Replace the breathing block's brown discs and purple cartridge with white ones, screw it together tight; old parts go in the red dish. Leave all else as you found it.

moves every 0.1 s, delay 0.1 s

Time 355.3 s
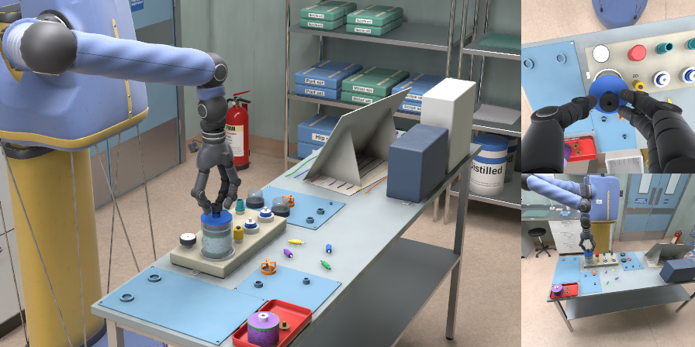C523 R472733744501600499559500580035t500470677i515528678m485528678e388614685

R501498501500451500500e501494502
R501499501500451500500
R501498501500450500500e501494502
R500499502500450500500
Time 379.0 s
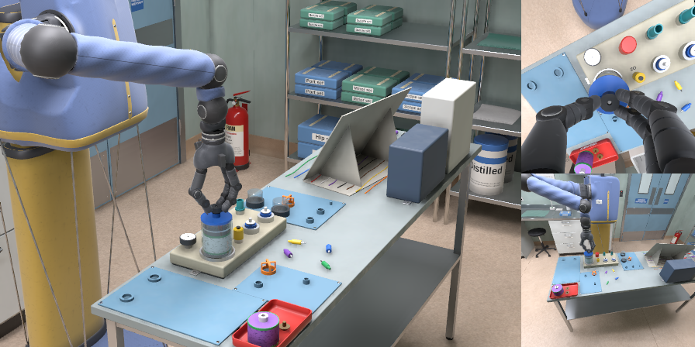C523 R472733743501600499589500546021t500478676i515521678m485521678e388615685

R500498503500549500500
R500498503500549500500e497507497
R500498503500549500500
R500498503500542500500
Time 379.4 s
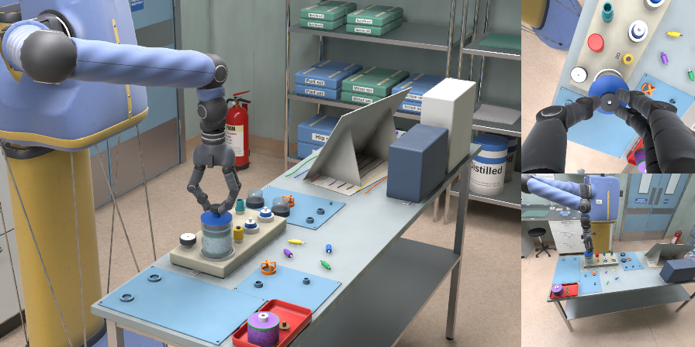C523 R472733744501600499597499477021t500478676i515521678m485521678e388618684

R500498502500524500500e499504499
hold
hold
hold
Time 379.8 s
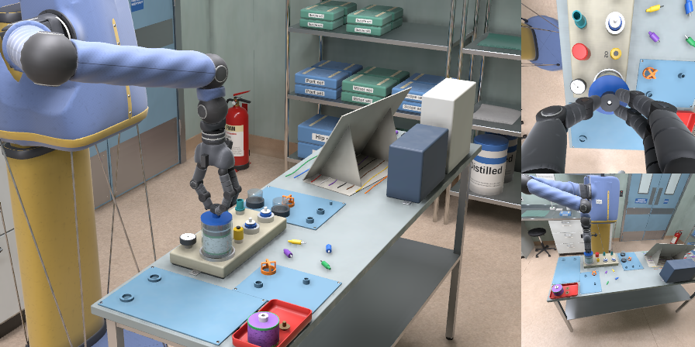C523 R472734744500600499586499449021t500478676i515521678m485521678e388619684

R500498502500499500500t500517494i500487496m500488496e500497501
R500498502500498500500t500503499i500498499m500498499e500492502
R500498502500497500500t500499500i500501500m500501500e500490502
R500498502500496500500t500498500i500502500m500502500e500491502
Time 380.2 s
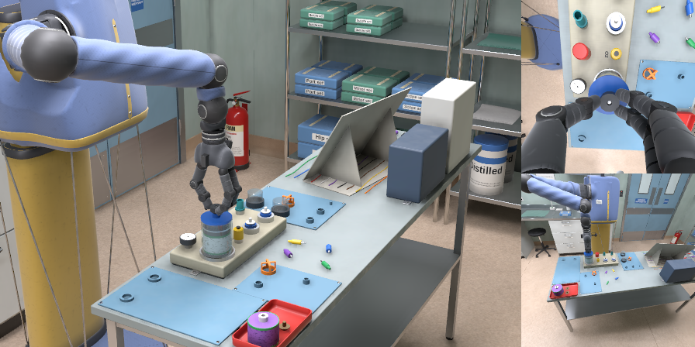C523 R472733744501600499587499451023t500476676i515522678m485522678e388617685

R500499502500496500500t500497500i500503500m500503500e501494502
R500499501500494500500t500496500i500505500m500505500
R499498501500479500500t500495500m500505500
R499499501500462500500t500497500m500504500e498497500
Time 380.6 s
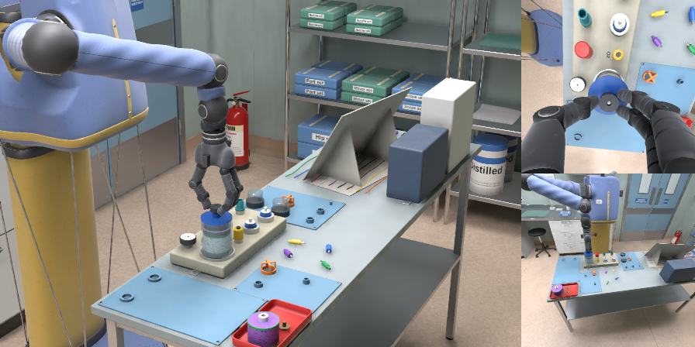C523 R472733744500600499591499459031t500472676i515526678m485526678e389614686

R499499500500452500500m500502500
R499498500500450500500e499494501
R500498501500451500500
R500498501500451500500e500494501
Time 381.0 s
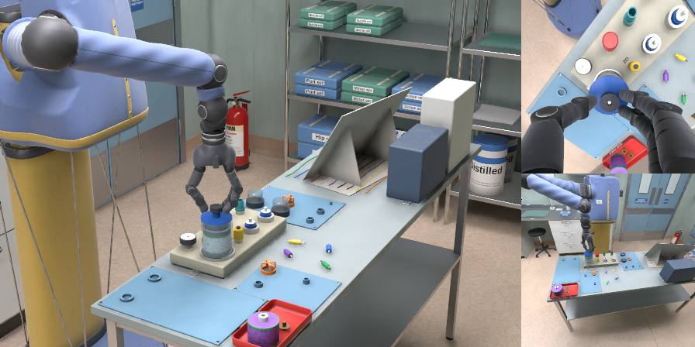C523 R472733744500600500597500525036t500470676i515528678m485528678e389612686

R500499500500451500500
R500498500500450499500e499494502
R500499501500450499500
R500498502499451500500e502492503
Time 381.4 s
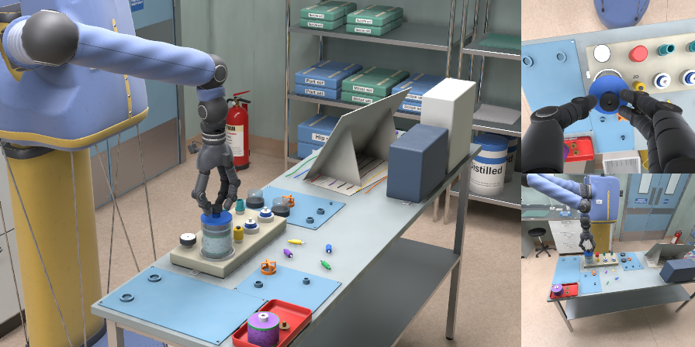C523 R472733743501600500557500582036t500470676i515528678m485528678e389609687

R501498502499453500500
R501498502500453500500e499501499
R500499501500452500500
R500499501500451500500
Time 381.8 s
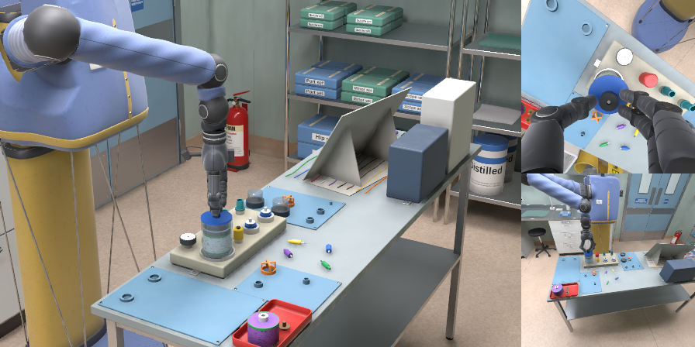C523 R473733743500600499492501600036t500470676i515528678m485528678e390606688

R501499502500450500500e502495502
R501499502500450500500
R500498502499450500500e502492503
R500498502499449499500
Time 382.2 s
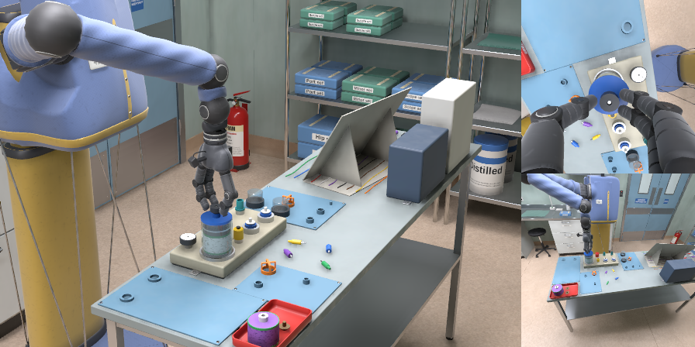C523 R473734743500600500428500570036t500470676i515528678m485528678e391604689

R500498503500449499500e501492503
R500499503500449500500
R500499502500449500500e502491504
R500499502500448500500
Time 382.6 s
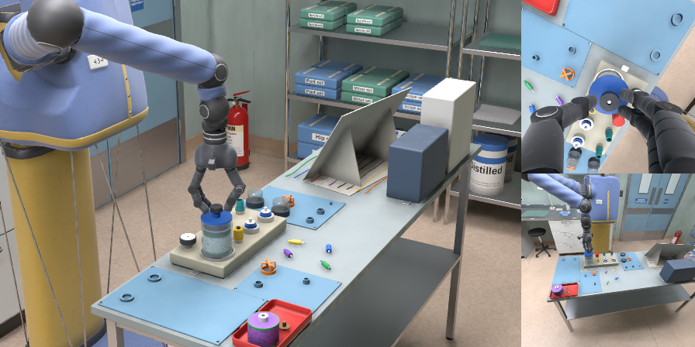C523 R473734744500600499400500504036t500470676i515528678m485528678e392600691

R499498502500448500500
R499498503500448500500e502492504
R499498503500449500500
R498498503500449500500e502491504
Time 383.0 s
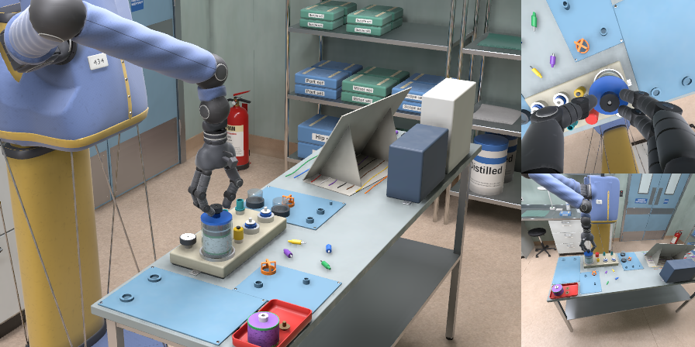C523 R473733744500600499424500435036t500470676i515528678m485528678e393597693

R498499502500448500500
R498498501500448500500e501491504
R498499501500448500500
R499498502500449499500e501491505
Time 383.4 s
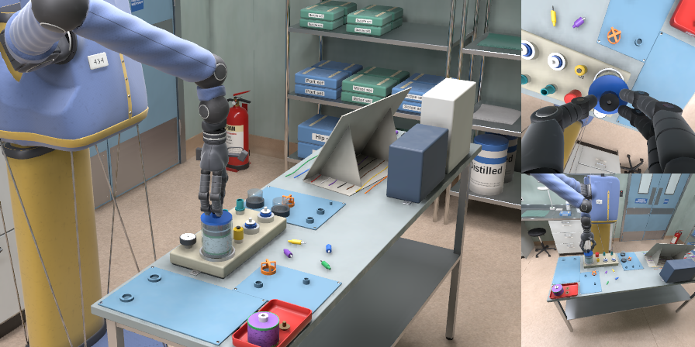C523 R472733744500600499488499401036t500470676i515528678m485528678e394592695

R499499502500449500500
R499498502500458500500
R499499501500477500500
hold
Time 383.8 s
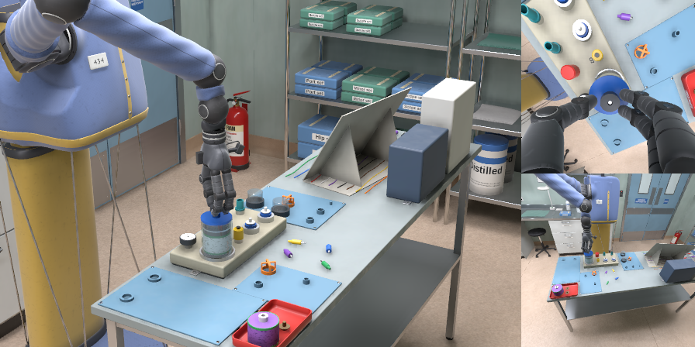C523 R472733745500600499551499414036t500470676i515528678m485528678e395588697

hold
hold
R500498502500501500500t500505500i500494500m500495500
R500498502500502500500e497510494
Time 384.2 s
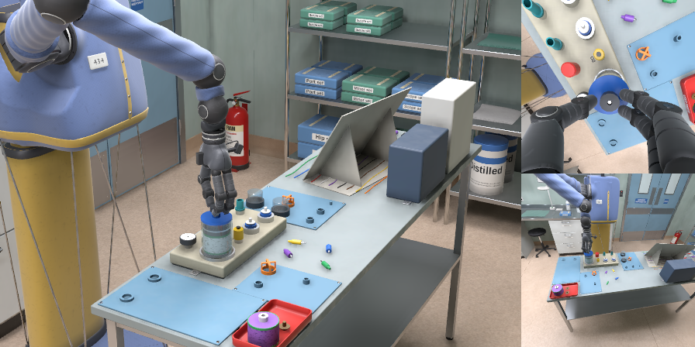C523 R472733744500600499552499415036t500470676i515528678m485528678e394588697

R499499502500503500500e496514492
R499499501500504500500t500505500i500494500m500499500e496515492
R499499501500504500500i500499499e498510495
R499499502500503500500t500504499i500495498m500496499e499506497
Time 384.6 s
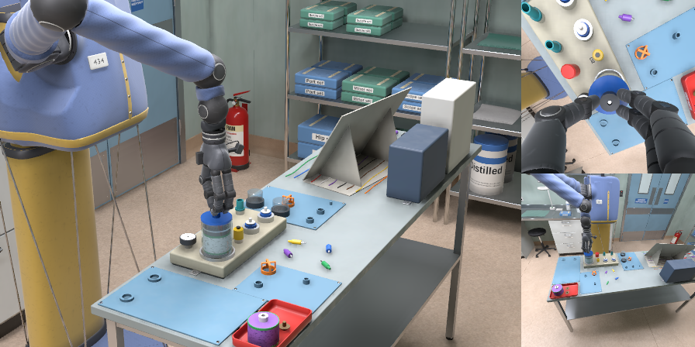C523 R472733744500600500548499412026t500475677i515523679m485525678e393591695

R499499502499503500500t500515494i500488495m500488496e500504498
R500499501499506500500t500524489i500479492m500480493e500505498
R500498501500521500500t500527487i500477491m500479492
R500498501500539500500i500477492
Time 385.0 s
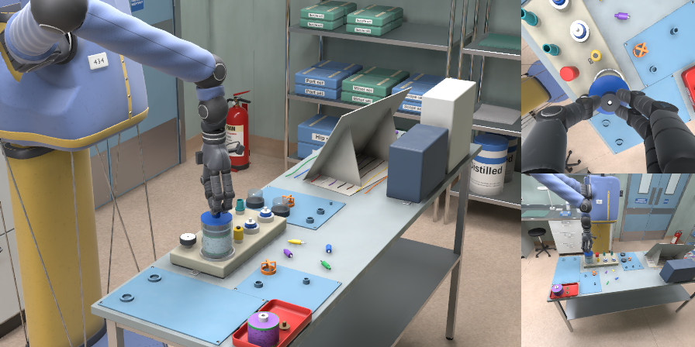C523 R472734744500600499541499409022t500478676i515522678m485521677e393593694

R500498501500548500500e498510495
R500498501500549500500
R500498502500550500500t500527488
R500498501500551500500e497511495
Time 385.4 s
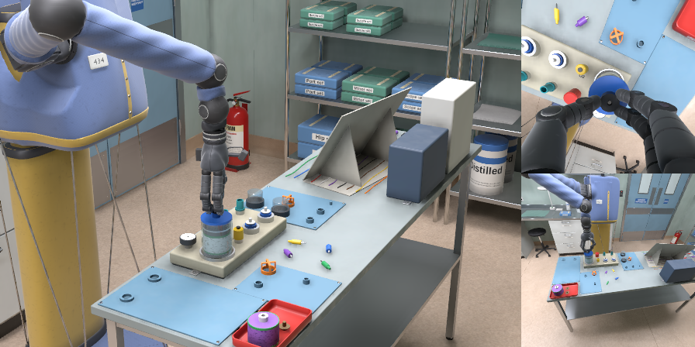C523 R473734744501600499475500403021t500478676i515521678m485521677e392596692

R500498501500551500500
R500498501500552500500
R500498501500552500500e497511495
R500498501500552500500
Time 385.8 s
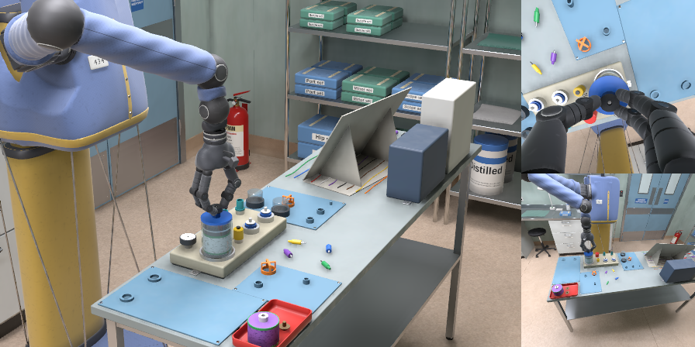C523 R473734744501600499416500446021t500478676i515521678m485521677e391601690

R499498501500551500500
R499498500500551500500e497510496
R499498500500550500500
R499498501500550500500
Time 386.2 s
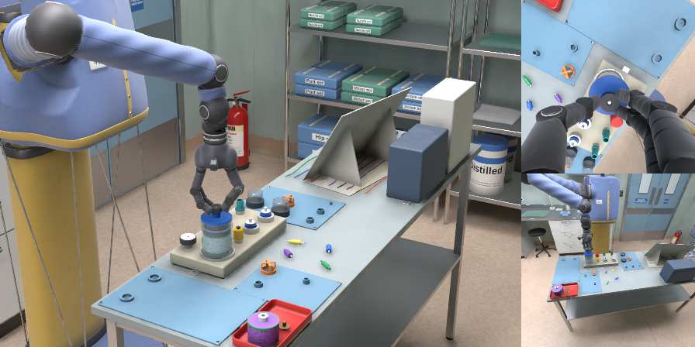C523 R473734744501600499401501516021t500478676i515521678m485521677e391605689

R499498501500550500500e497510496
R499498501500549500500e499502499
R499498501500548500500e499499500
R498498501500548500500
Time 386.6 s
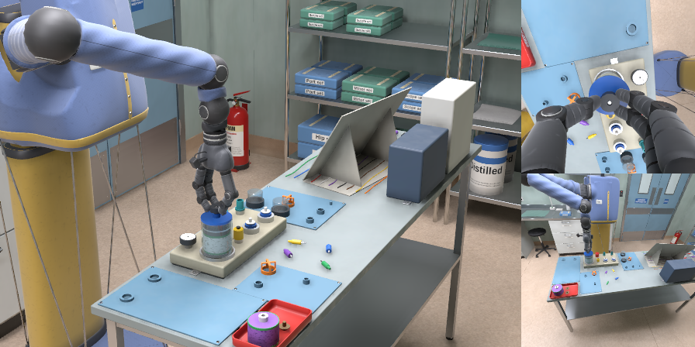C523 R473734743501600499435501576021t500478676i515521678m485521677e390607688

R498498502500548500500e496508496
R498498502500549500500
R498498502500549500500e498509497
R498498502500550500500
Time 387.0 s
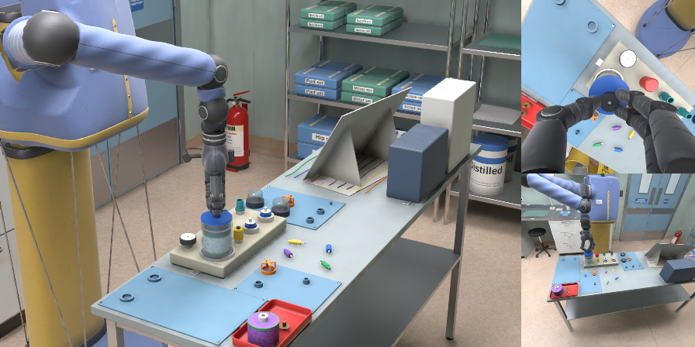C523 R472734743501600499499501600021t500478676i515521678m485521677e389609687

R499498502500547500500e497507497
R499498502500539500500
R500498502500531500500
R500498502500528500500
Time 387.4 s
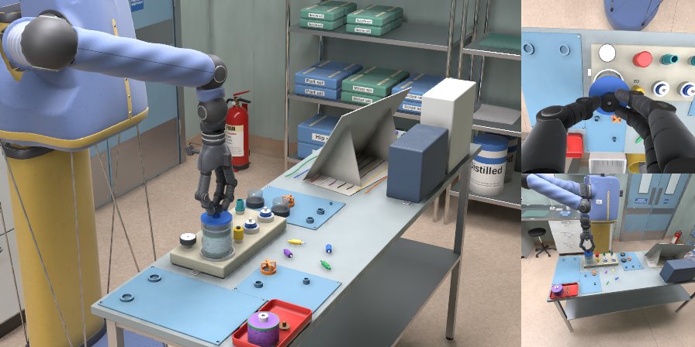C523 R472734743501600500557500582020t500478676i515520678m485522677e388611686

R500498502500528500500
R500498502499528500500e500504499
R500498501499524500500
R501498501500515500500
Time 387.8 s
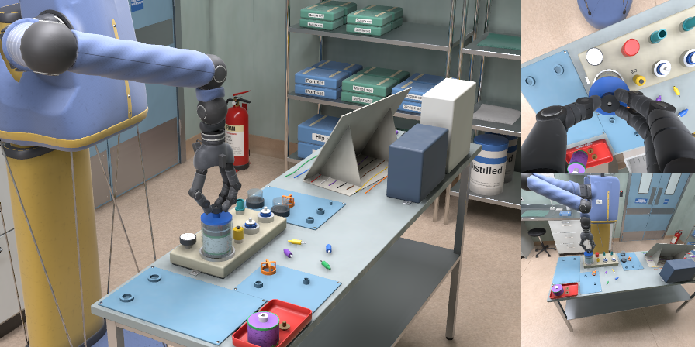C523 R472734744501600499583500556021t500478676i515519678m485522677e388614686

hold
hold
R500499501500500500500
hold
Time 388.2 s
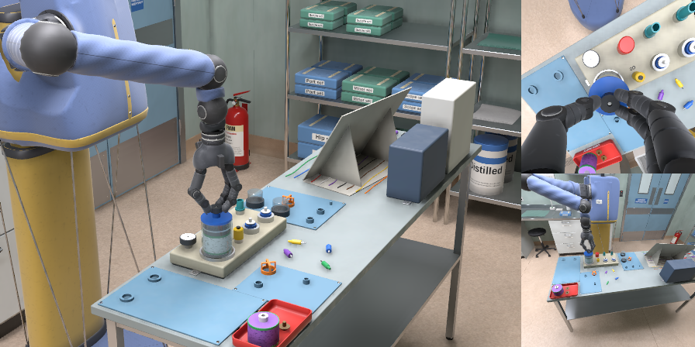C523 R472734744500600500587500549021t500478676i515519678m485522677e388614685

hold
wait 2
R500499501500500500500
hold
hold
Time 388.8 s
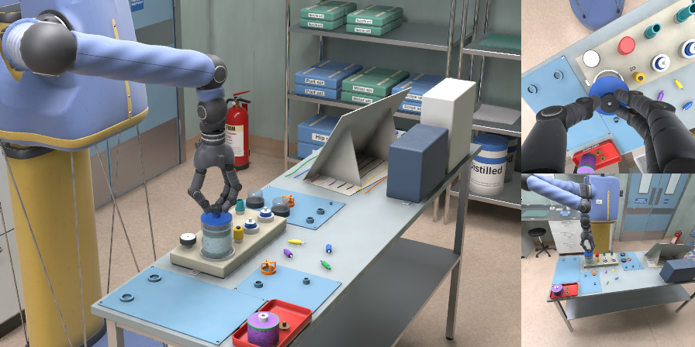C523 R472734744500600500586500551021t500478676i515519678m485522677e388614685

hold
Rt500517494i500489496m500487496
Rt500503499i500498499m500498499
Rt500499500i500501500m500501500
Rt500498500i500502500m500502500
Rt500497500i500503500m500503500
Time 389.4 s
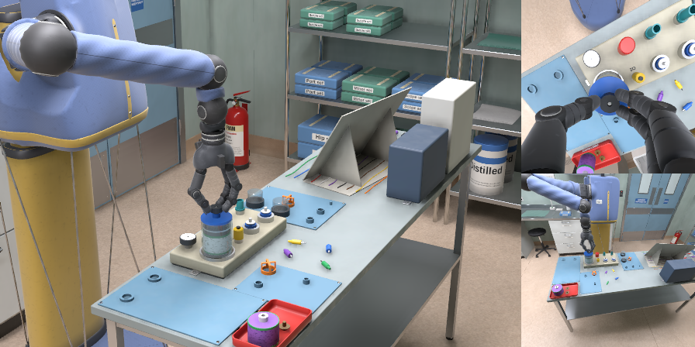C523 R472734744500600500586500550024t500476676i515521678m485524678e388614685

Rt500494500i500509500m500506500
Rt500491500i500512500m500508500
R499498502t500494500m500505500
Ri500505500
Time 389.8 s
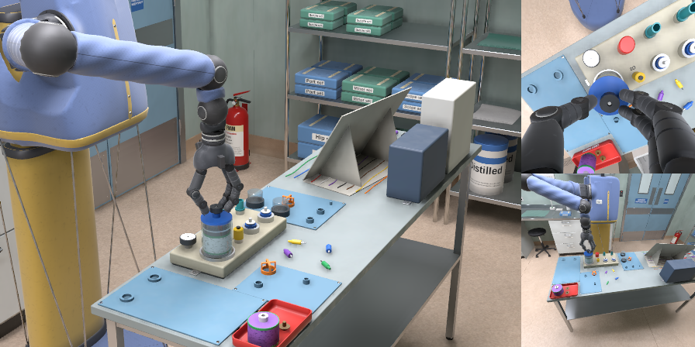C523 R472734744500600500587500550039t500469676i515530678m485531678e388614685

Ri500501500
R500495502499501500500i500499500e499496500
R500486501499502500500e499482504
R501480501e497475505
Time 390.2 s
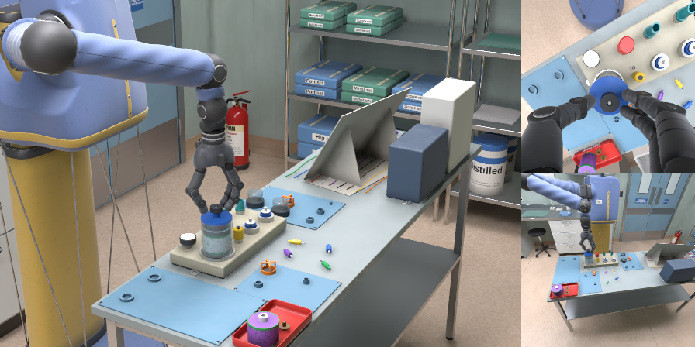C523 R472733744501600499587500549042t500467676i515532678m485532678e388613686

R500484501e497485503
R499493502e498496500
Re499501499
R500499501
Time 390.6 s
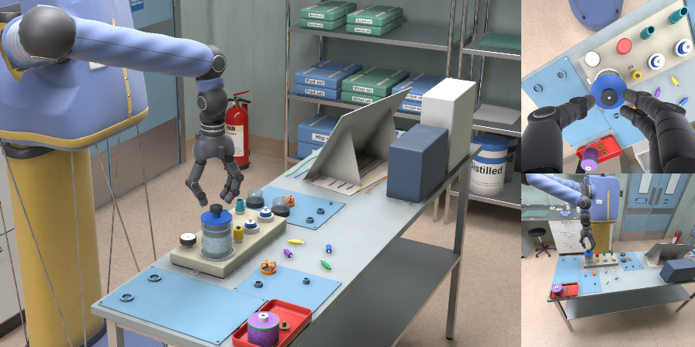C523 R472728744501600499588500548042t500467676i515532678m485532678e388606687

hold
hold
hold
R506491500500492500500t500502500i500498500m500498500
R513485498500482500500
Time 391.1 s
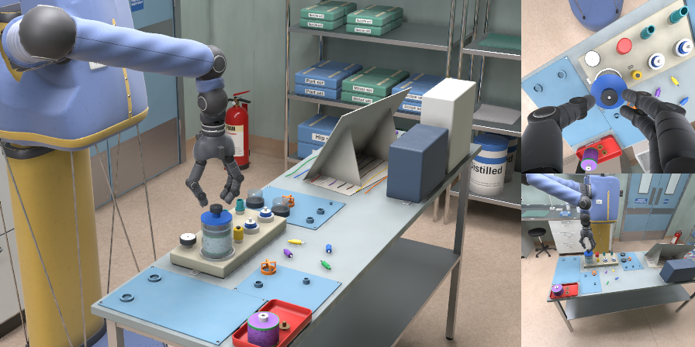C523 R472728744500600499588500548042t500467676i515532678m485532678e388606687

R521487497500470500500t500511497i500491498m500492498e510490507
R526495496500462500500t500502500i500498500m500499500e516492509
R530500495500458500500t500512497i500490498m500491498e520495510
R530503494500457500500t500496502i500502501m500501501e522498510
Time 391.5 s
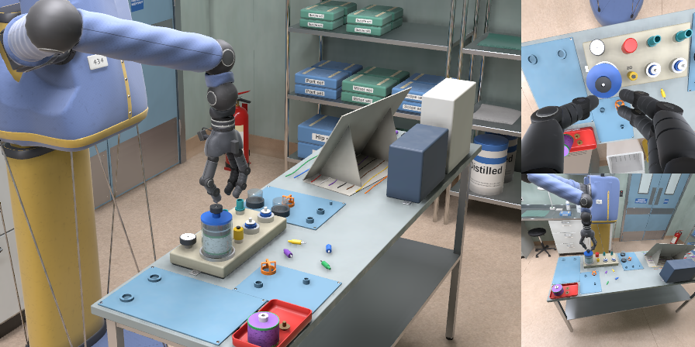C523 R480724742500600500563500578030t500474675i515526677m485527677e392602690

R528508494499457499500i500502501e521499510
R525512495499457499500e521500510
R522517497500457499500m500502501e521503510
R520519497500457499500e521506509
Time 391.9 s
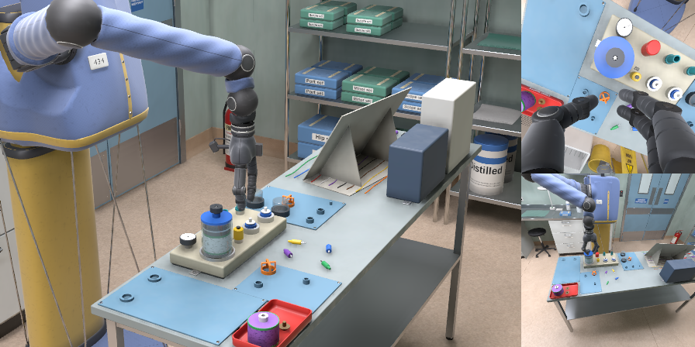C523 R492728739500600499506501600034t500471677i515527678m485527677e402601695

R519522497499457499500e521507509
R519522497499457499500e521506510
R517524498500458499500e521506511
R515525498500458499500e520510509
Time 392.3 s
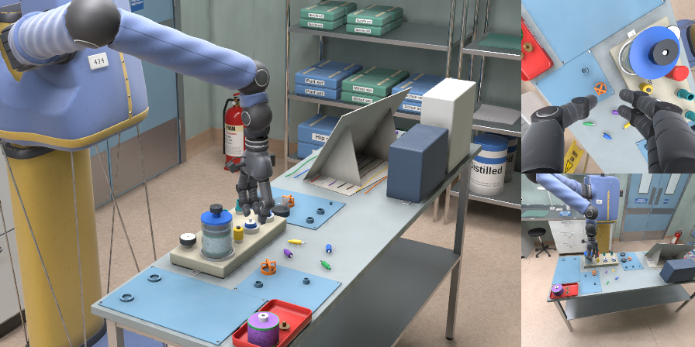C523 R500737737500600499447501585035t500470677i515528678m485528678e411602700

R513526498500457499500e515522502
R511527499500457499500e513527500
R509528499500457499500e511532498
R508527499499458499500e511527500
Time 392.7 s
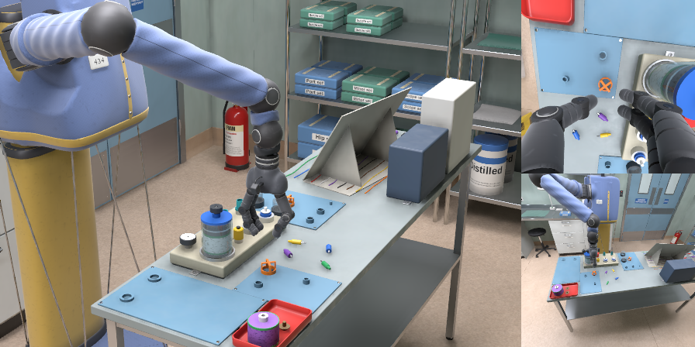C523 R506749736500600500408500539035t500470677i515528678m485528678e418608702

R505527500499461499500e508529498
R504524501500467499500e507524499
R502516501500480499500
R501506501500492499500
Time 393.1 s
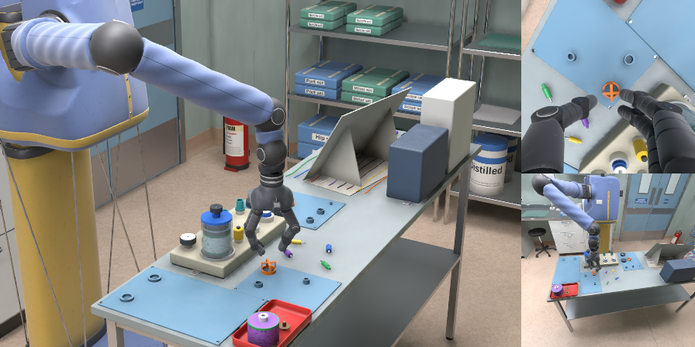C523 R509760736500600499401500484035t500470677i515528678m485528678e421619702

hold
hold
hold
hold
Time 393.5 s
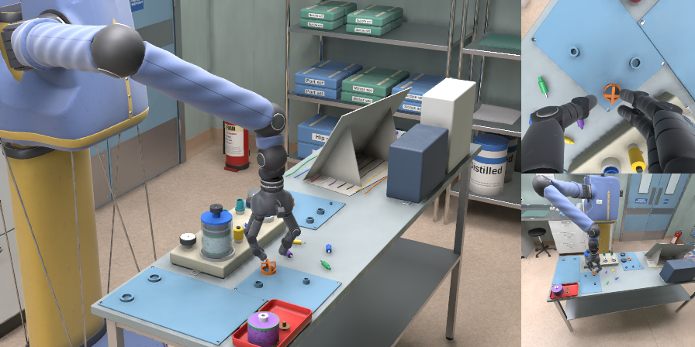C523 R509762735501600500403501477035t500470677i515528678m485528678e422619702

R500507502500501500500
R499515502
R499518502499501500500
R499515501
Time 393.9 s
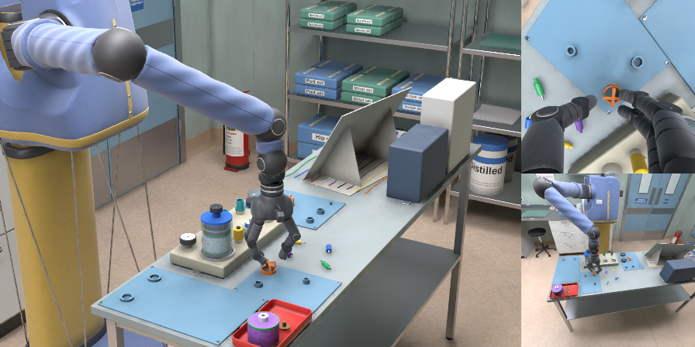C523 R509766736500600500402500478035t500470677i515528678m485528678e422622702

R500508502
R499502501500500500500
hold
hold
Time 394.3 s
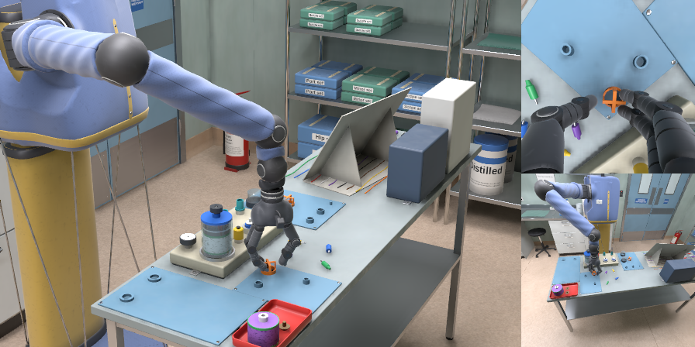C523 R509770736500600499402500478035t500470677i515528678m485528678e424625703

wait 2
Rt500505500i500495500m500495500
hold
Rt500505500i500495500m500495500
Rt500505500i500495500m500495500
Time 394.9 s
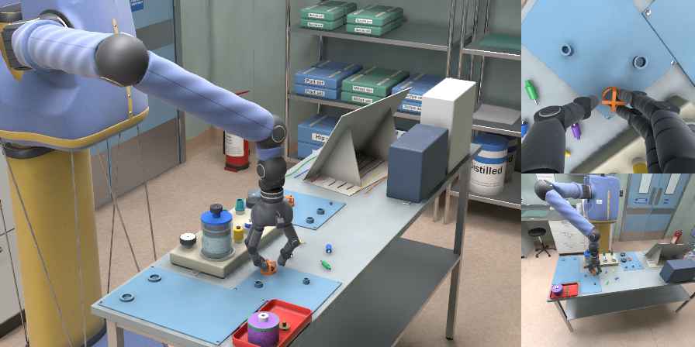C523 R509770736500600499402500478027t500474677i515524678m485524678e423625703

Rt500505500i500495500m500495500
Rt500505500i500495500m500495500
Rt500501500i500498500m500499500
Rt500503499i500498499m500498499
Rt500506497i500496498m500496498
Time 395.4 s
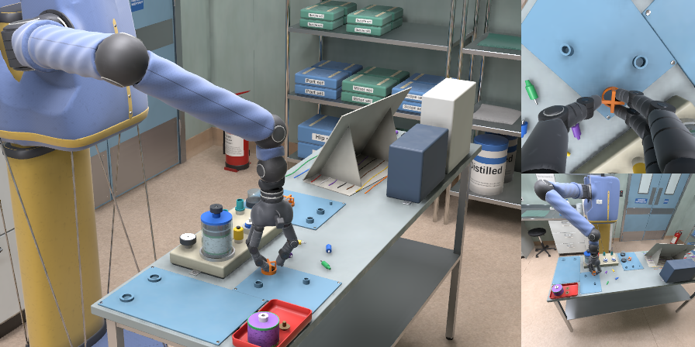C523 R509770736501600499402500478020t500478677i515520679m485520679e423625703

Rt500509497i500494498m500494498
Rt500508497i500494498
Rm500494498
hold
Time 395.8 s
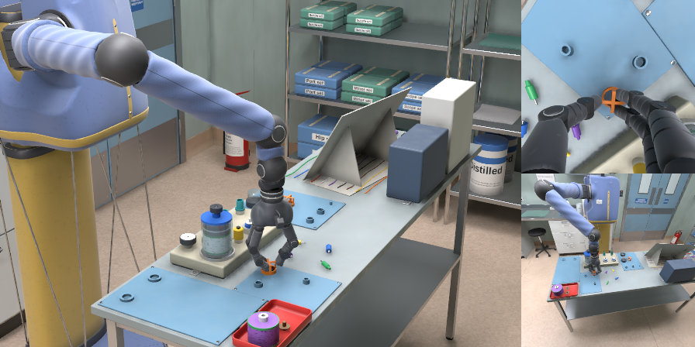C523 R509770736500600499402500478019t500479676i515520678m485520678e423625703

hold
R500488502500501500500
R499476504500503500500
R498462508500509500500
R496455514500516500500e492479499
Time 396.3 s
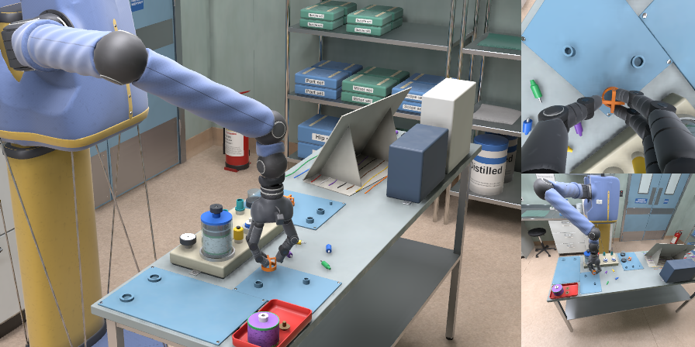C523 R509766736501600499402500480019t500479676i515520678m485520678e422622702

R495453519500519500500
R493457524500519501500
R491470530500518501500
R490483537500517501500
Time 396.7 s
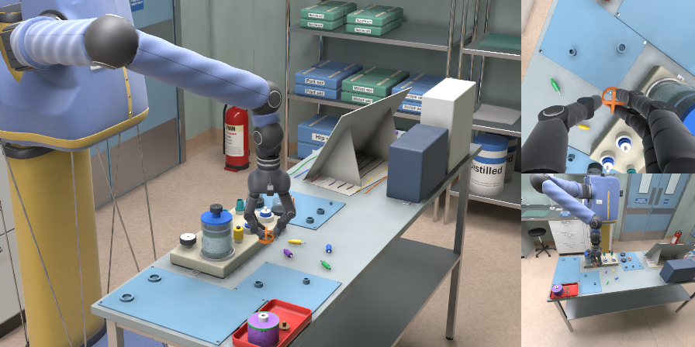C523 R507748743501600499400501505019t500479676i515520678m485520678e418613701

R487494545500519501500
R485499552500521501500e513506507
R483502554500521501500e516509509
R485503551501520500500e516509510
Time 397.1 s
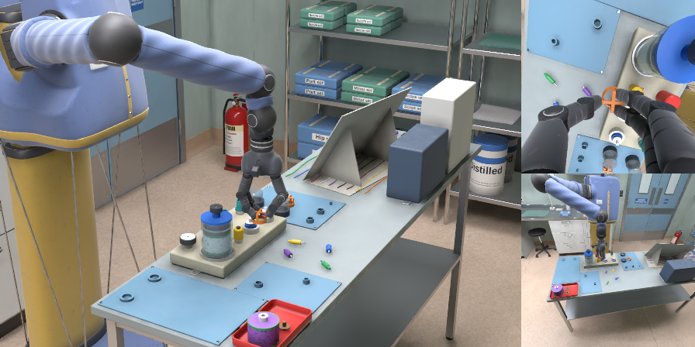C523 R502744760501600499405501532019t500479676i515520678m485520678e421613704

R488508540501516500500e513512507
R492512527501511500500
R495510514
R499504505500502500500
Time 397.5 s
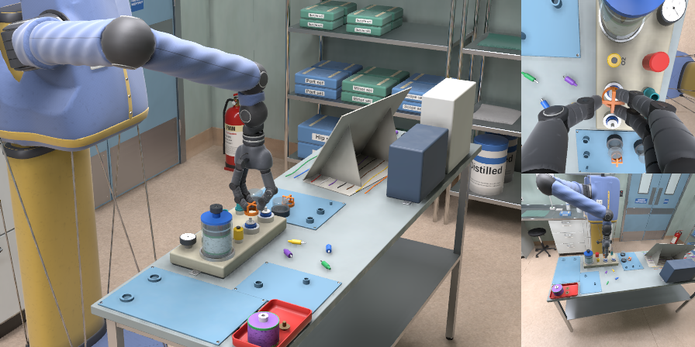C523 R497747777501600499415501553019t500479676i515520678m485520678e427617707

hold
hold
R499499501
hold
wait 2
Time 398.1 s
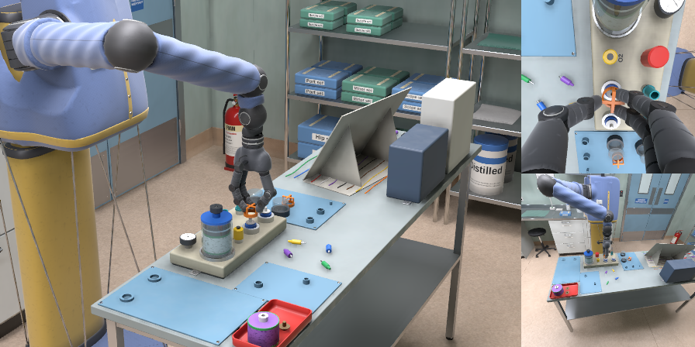C523 R496749777501600499416501554019t500479676i515520678m485520678e428618707

R500500502
R500502502
R500504502
R499504501
R499504501
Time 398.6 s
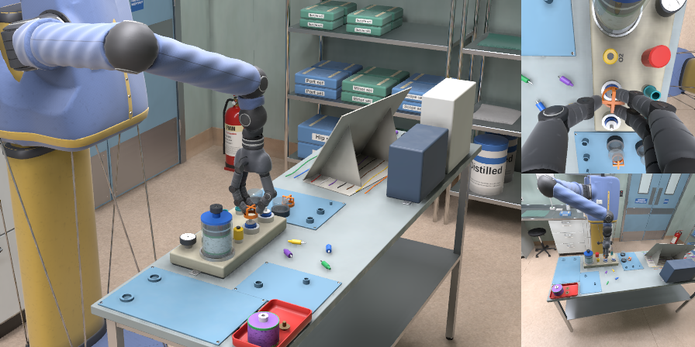C523 R496750777501600499416501554019t500479676i515520678m485520678e428619708

R499504501
R500504502
R500504502
R500504501
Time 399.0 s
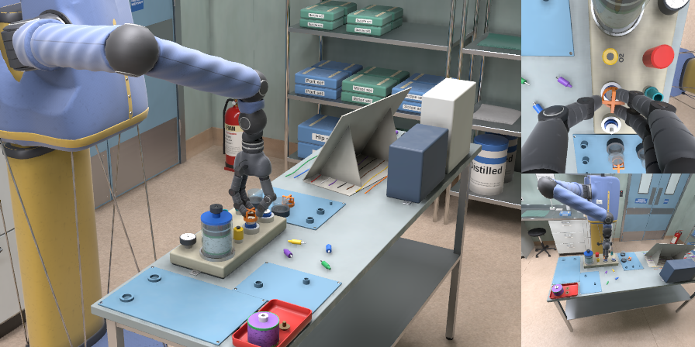C523 R496752777501600499416501554019t500479676i515520678m485520678e429621707

R499504501
R499503501
R499504502
R500504502
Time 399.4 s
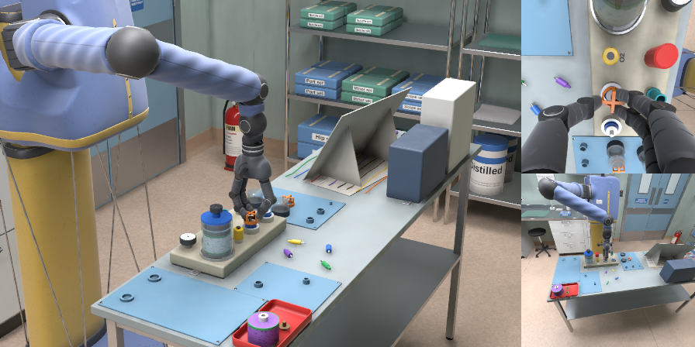C523 R496754777501600499416501554019t500479676i515520678m485520678e429622707

R500504501
R500504501
R499504501
R499503502
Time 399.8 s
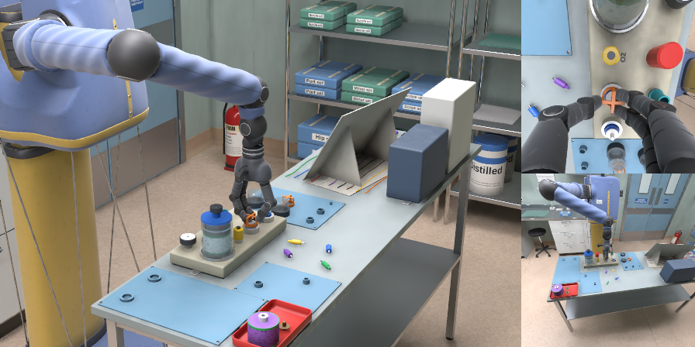C523 R497757777501600499416501554018t500479676i515520678m485520678e429624708

hold
hold
Rt500504499i500497499m500497499
Rt500501500i500500501m500500501
Rt500498500i500502500m500502500
